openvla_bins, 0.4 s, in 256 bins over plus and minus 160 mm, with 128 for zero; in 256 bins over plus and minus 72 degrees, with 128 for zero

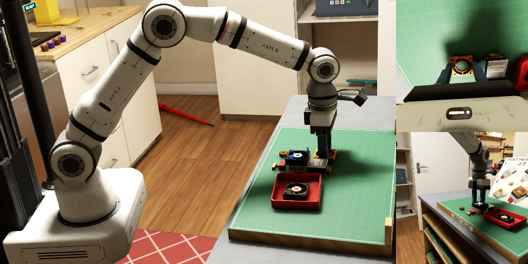R 314 48 1349, 13 90 41, -35 43 -83, 49. Camera 685, -12 -90 -42

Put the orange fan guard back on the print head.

128 125 127 128 128 128 90
